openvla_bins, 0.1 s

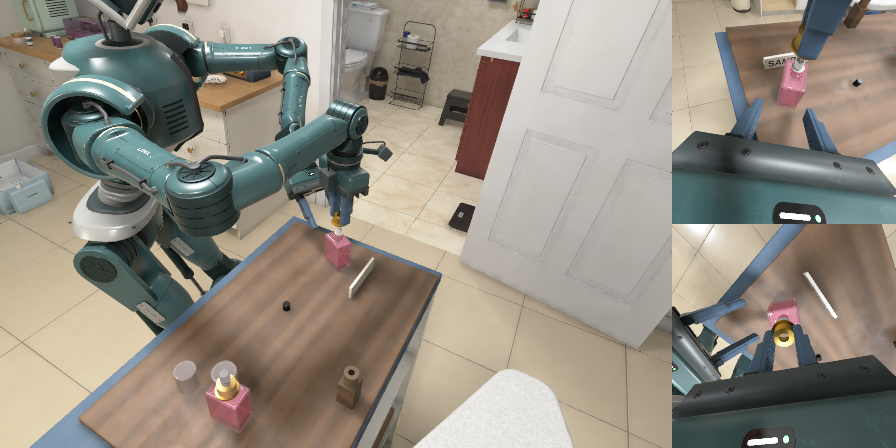R 9 -19 847, -5 80 60, 54 53 -65, 26. L -23 -9 933, 39 91 -12, -85 30 -44, 57. Base. Camera 637, 5 -80 -60

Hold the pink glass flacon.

128 128 128 128 128 128 0 128 128 128 128 128 128 132 128 128 128
